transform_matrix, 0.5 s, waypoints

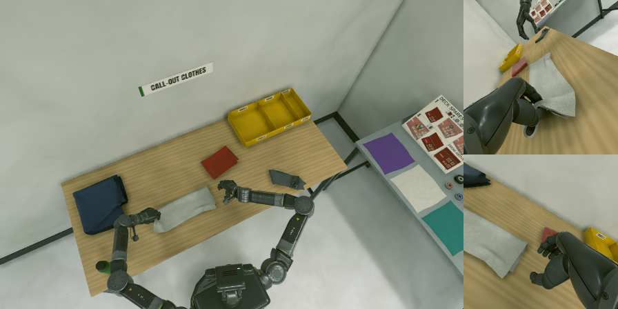R 535 -211 138, 9 23 -97, 99 8 11, 44, tips 15 17 124, 21 76 125, 4 76 126, -13 76 121, -27 78 109. L 576 197 57, 1 -22 -98, -8 97 -22, 2, tips 14 -42 122, 16 -59 125, 4 -59 125, -12 -54 122, -27 -56 109. Base. Camera 9 60 1736, 40 -24 -88, -44 -90 4
right matrix: -0.098 0.991 0.086 0.535 0.969 0.076 0.233 -0.211 0.225 0.107 -0.969 0.138; gripper: 0.044; thumb: 0.015 0.017 0.124; index: 0.021 0.076 0.125; middle: 0.004 0.076 0.126; ring: -0.013 0.076 0.121; little: -0.027 0.078 0.109
left matrix: -0.996 -0.084 0.013 0.576 -0.085 0.972 -0.219 0.197 0.006 -0.220 -0.976 0.057; gripper: 0.002; thumb: 0.014 -0.042 0.122; index: 0.016 -0.059 0.125; middle: 0.004 -0.059 0.125; ring: -0.012 -0.054 0.122; little: -0.027 -0.056 0.109
base: 0.000 0.000 0.000

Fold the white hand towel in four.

right matrix: -0.097 0.991 0.090 0.536 0.971 0.075 0.226 -0.212 0.217 0.110 -0.970 0.138; index: 0.021 0.075 0.125; little: -0.027 0.079 0.109
left matrix: -0.996 -0.091 -0.003 0.578 -0.090 0.994 -0.064 0.169 0.008 -0.064 -0.998 0.109; gripper: 0.000; thumb: 0.020 -0.074 0.104; index: 0.020 -0.039 0.117; middle: 0.005 -0.048 0.120; little: -0.027 -0.057 0.109
